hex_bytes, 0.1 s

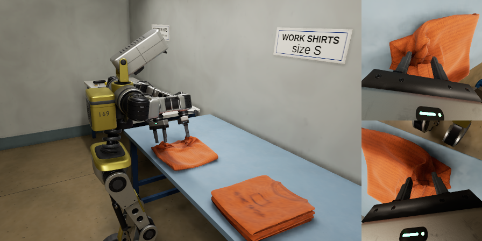R -103 653 1436, 16 94 -29, -86 28 43, 50. L 59 655 1532, 22 91 -34, -1 -35 -94, 50. Base. Camera 724, 1 34 94, 100 -2 0

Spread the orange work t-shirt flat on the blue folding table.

80B7E87BC7D480D8978BA8078297C884E8087818AE800800800
